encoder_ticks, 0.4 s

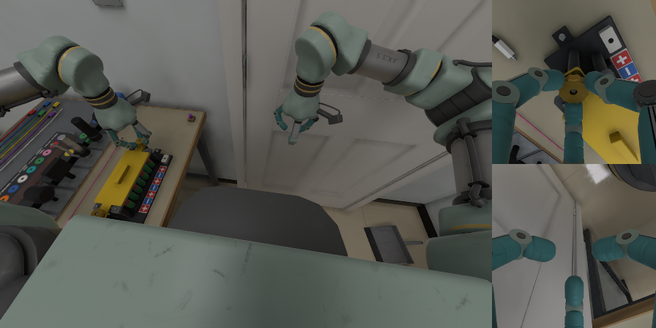R joints 90 25 -81 109 -130 123 106, 447 -77 139, 0 -1 -100, -43 90 -1, 36, tips 0 -26 132, 23 12 132, -22 13 132. L joints 96 77 -94 120 -124 111 -87, 378 402 104, 0 0 -100, -6 -100 0, 22, tips 0 19 146, 17 -9 146, -17 -10 146. Torso joints 302. Base. Camera 93 12 521, 51 7 -86, 14 -99 0
3074,2338,1131,3290,570,3448,3249,36,0,-26,132,23,12,132,-22,13,132,3145,2927,977,3415,635,3312,1059,22,0,19,146,17,-9,146,-17,-10,146,302,0,0,2048

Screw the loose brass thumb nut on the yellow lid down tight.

3079,2337,1132,3289,573,3451,3248,36,0,-26,132,22,12,132,-22,14,132,3240,2928,874,3416,663,3282,374,8,0,9,141,1,-1,138,0,-3,138,298,0,0,2048
